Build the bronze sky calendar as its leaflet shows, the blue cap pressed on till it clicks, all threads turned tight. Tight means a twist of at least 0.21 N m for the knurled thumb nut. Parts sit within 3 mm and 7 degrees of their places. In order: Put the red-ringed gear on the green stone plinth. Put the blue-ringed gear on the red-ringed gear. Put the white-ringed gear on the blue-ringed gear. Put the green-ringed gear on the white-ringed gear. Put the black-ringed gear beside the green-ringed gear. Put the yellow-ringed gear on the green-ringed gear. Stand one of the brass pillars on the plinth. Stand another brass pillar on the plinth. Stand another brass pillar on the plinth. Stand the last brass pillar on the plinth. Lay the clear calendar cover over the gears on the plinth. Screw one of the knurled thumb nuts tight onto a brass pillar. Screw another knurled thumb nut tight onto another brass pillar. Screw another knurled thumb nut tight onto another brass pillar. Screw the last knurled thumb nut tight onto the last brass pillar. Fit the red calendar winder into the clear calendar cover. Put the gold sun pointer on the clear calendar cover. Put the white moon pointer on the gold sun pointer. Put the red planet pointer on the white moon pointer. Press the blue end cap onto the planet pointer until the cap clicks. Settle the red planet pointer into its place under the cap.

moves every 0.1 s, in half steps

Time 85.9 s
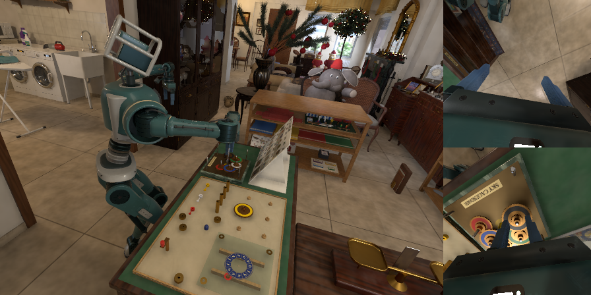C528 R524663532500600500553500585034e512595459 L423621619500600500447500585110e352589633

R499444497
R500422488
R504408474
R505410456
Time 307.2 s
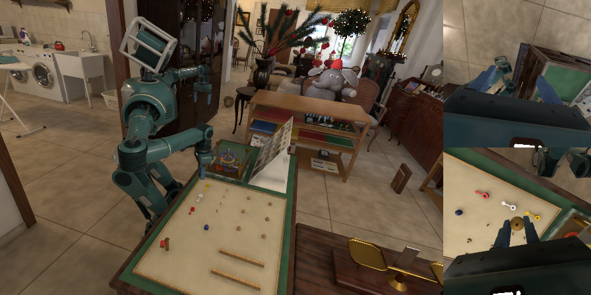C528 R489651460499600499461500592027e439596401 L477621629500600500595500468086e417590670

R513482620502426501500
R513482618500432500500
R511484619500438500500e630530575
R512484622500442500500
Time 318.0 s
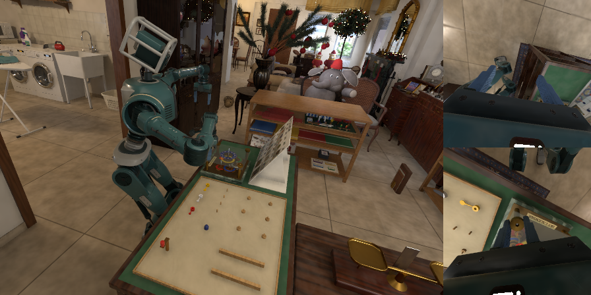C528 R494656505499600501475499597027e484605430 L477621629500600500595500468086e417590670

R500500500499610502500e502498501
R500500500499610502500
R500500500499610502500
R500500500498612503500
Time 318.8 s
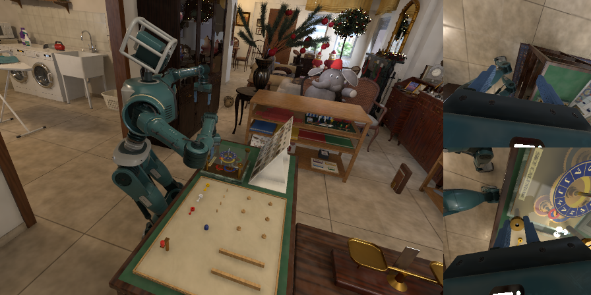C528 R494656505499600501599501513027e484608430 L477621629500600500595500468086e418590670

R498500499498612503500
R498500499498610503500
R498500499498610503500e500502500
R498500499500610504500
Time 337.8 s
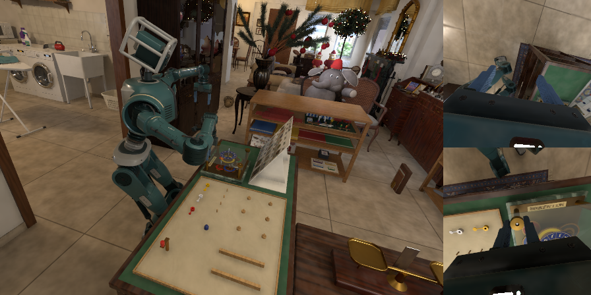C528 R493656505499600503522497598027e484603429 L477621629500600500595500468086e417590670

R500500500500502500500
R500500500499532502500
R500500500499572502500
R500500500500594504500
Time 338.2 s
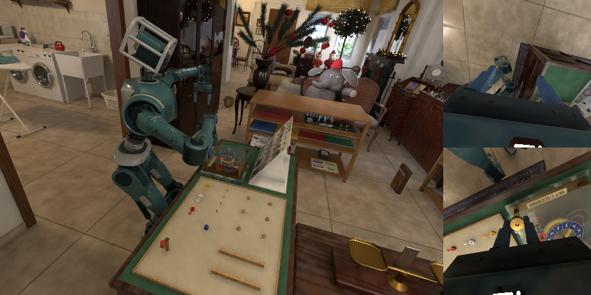C528 R494656505499600503555498584027e484604429 L477621629500600500595500468086e417590670

R500500500500602504500
R500500500500602504500
R500500500498600503500
R500500500499602506500e502500501
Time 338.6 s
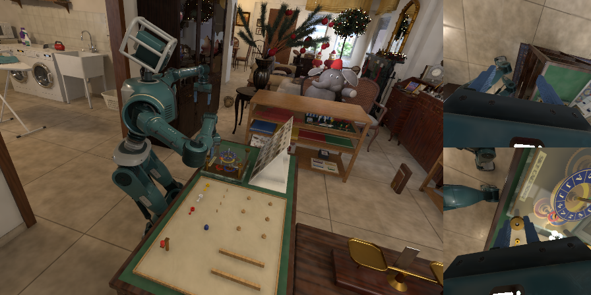C528 R494656505499600503598500522027e483606429 L477621629500600500595500468086e417590670

R498500499499602506500
R498500499499602506500
R498500499499600506500
R498500499499602506500
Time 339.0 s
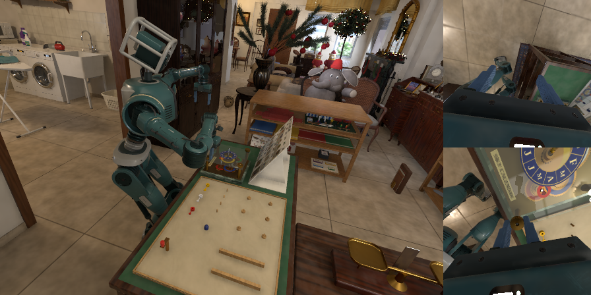C528 R494656505499600503585502448027e483606429 L477621629500600500595500468086e418590670

R498500499500602507500
R498500499501600505500
R497500501501600505500e498500499
R497500501501582505500
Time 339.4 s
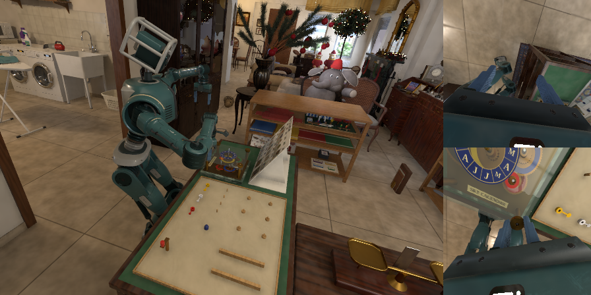C528 R494656505499600503527503404027e483607429 L477621629500600500595500468086e418590670

R497500501501552505500
R497500501501536503500
R497500501501532503500
R497500501501530503500
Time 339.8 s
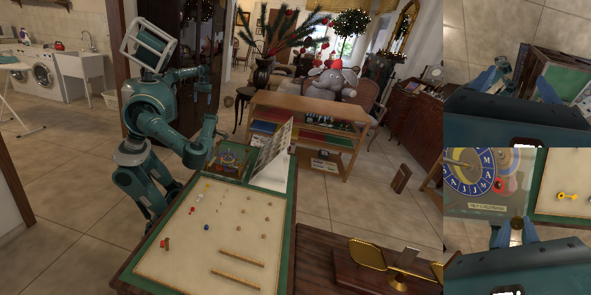C528 R494656505499600503498502400027e483608429 L477621629500600500595500468086e418590670

R497500501501530503500
R497500501501532503500
R497500501501532503500
R497500501502532501500
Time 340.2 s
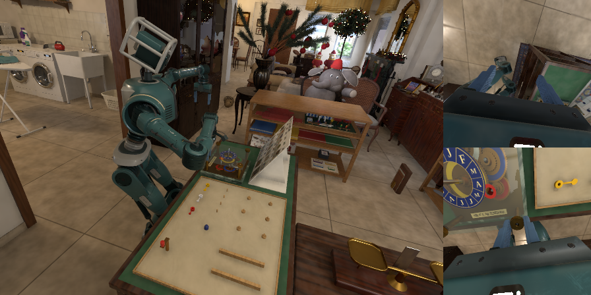C528 R494656505498600503474502404027e483609429 L477621629500600500595500468086e418590670

R497500501502532501500
R499500502501526503500
R500500500501516503500
R500500500502512501500
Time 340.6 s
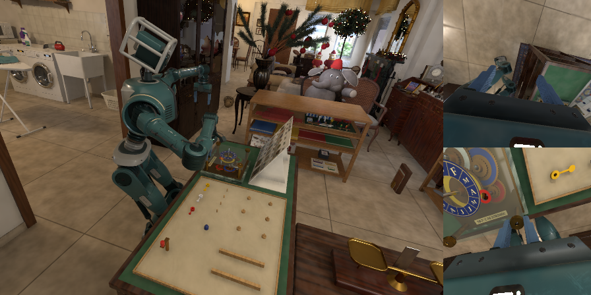C528 R493656505498600503458502409027e483609429 L477621629500600500595500468086e417590670

R500500500501512498500
R500500500501510498500
R500500500502510501500
R500500500502512501500
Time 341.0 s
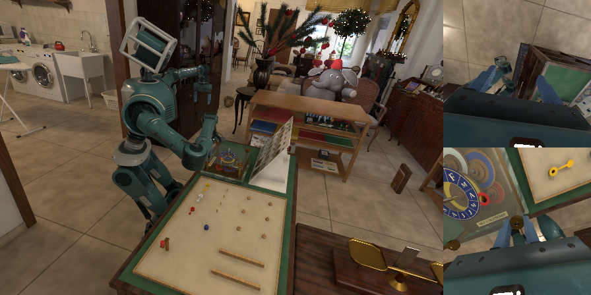C528 R493656505498600503451502413027e483609429 L477621629500600500595500468086e418590670

R500500500500512500500
R500500500500512500500
R500500500502512501500
R500500500500496500500
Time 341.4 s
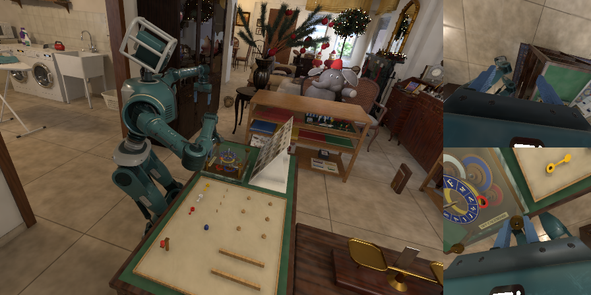C528 R493656505498600503446501416027e483610429 L477621629500600500595500468086e418590670

hold
hold
hold
hold
R500500500500512500500
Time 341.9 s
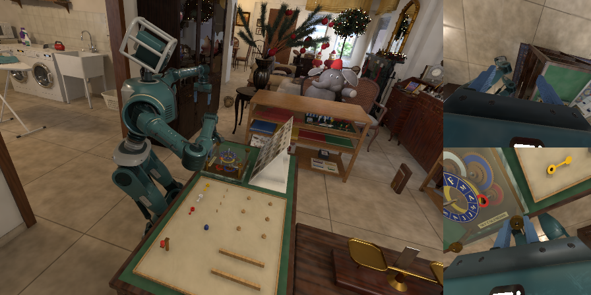C528 R493656505498600503447501415026e483610429 L477621629500600500595500468086e418590670

R500500500500526500500
R500500500500528500500
R500500500500524500500
R500500500500516500500
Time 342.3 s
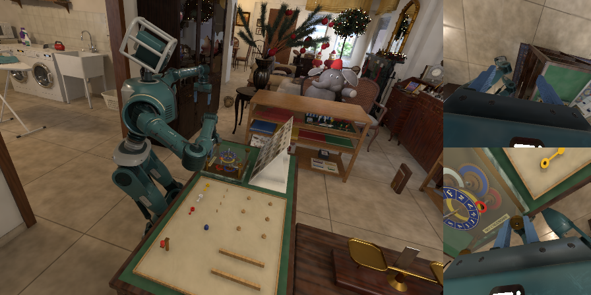C528 R493656505499600503433501425027e483610430 L477621629500600500595500468086e418590670

hold
hold
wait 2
R500500500502502501516
hold
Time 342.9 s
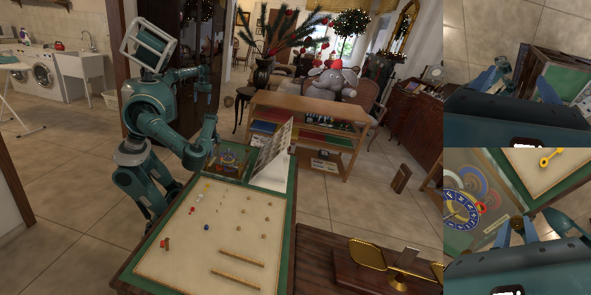C528 R493656505498600503433501426032e483610429 L477621629500600500595500468086e418590670

hold
hold
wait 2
R500494500
R500484500
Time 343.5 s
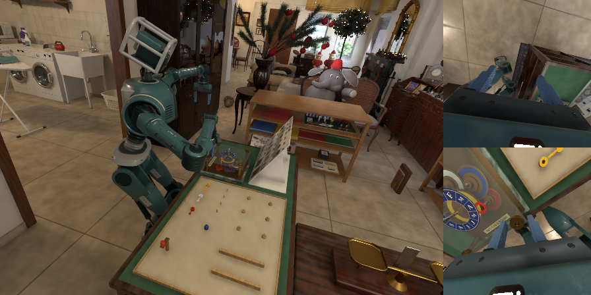C528 R493656505498600503432501427043e483610429 L477621629500600500595500468086e418590670

R497468489
R493454470498498499500
R489456442498496499500
R485472413500494500500
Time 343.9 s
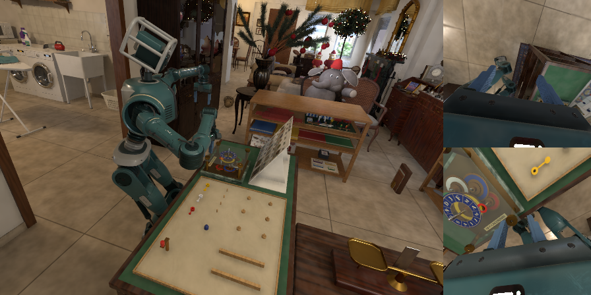C528 R492647498499600503433501426043e479605424 L477622629500600500595500468086e418590670

R481488397499492502500
R477498395497492501500
R477500395498490499500
R476502394498490499500
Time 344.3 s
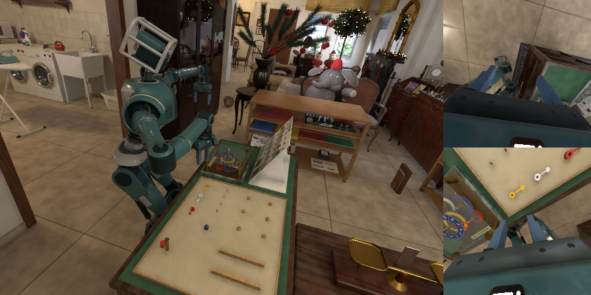C528 R488646475499600503438501421043e455600407 L477621629500600500595500468086e417590670

R476502394497490501500
R477502395497490501500
R476500394498488499500
R473500395500488500500e386466498
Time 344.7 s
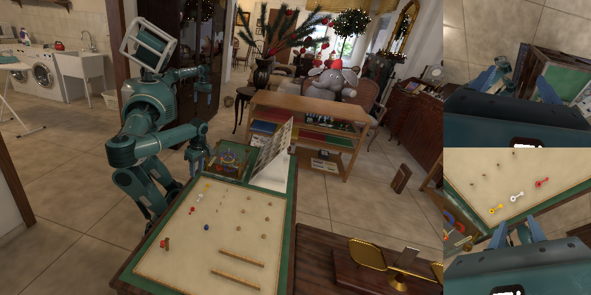C528 R483646451499600502445501417043e427591400 L477621629500600500595500468086e417590670

R473500395497488501500
R476500394498488499500
R475502396498488499500
R473502395497488501500
